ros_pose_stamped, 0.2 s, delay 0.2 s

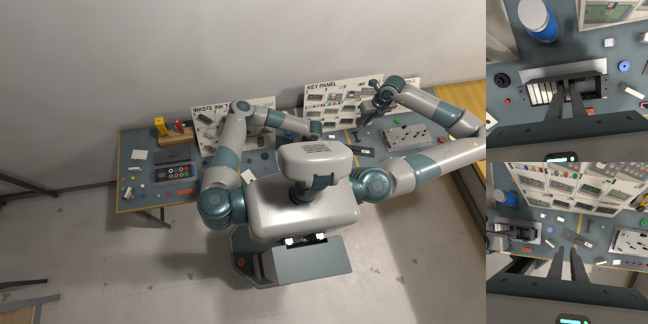R 415 -462 260, 0 0 -100, 0 -100 0, 16. L 395 -209 51, 0 1 -100, 0 -100 -1, 16. Base. Camera -93 177 1265, 38 -5 -92, -16 -99 -1
right_pose: {position: {x: 0.4152, y: -0.4616, z: 0.2602}, orientation: {x: -1.000, y: 0.002, z: 0.001, w: 0.001}}
right_gripper: {position: 0.0158}
left_pose: {position: {x: 0.3952, y: -0.2093, z: 0.0513}, orientation: {x: -1.000, y: 0.001, z: 0.001, w: 0.007}}
left_gripper: {position: 0.0164}
base: {forward: 0.0000, left: 0.0000, turn_left: 0.000}

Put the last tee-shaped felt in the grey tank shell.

right_pose: {position: {x: 0.4151, y: -0.4618, z: 0.2601}, orientation: {x: -1.000, y: 0.002, z: 0.001, w: 0.001}}
left_pose: {position: {x: 0.4045, y: -0.1642, z: 0.1107}, orientation: {x: -1.000, y: 0.001, z: 0.000, w: 0.006}}
base: {forward: 0.0000, left: -0.0001, turn_left: 0.000}
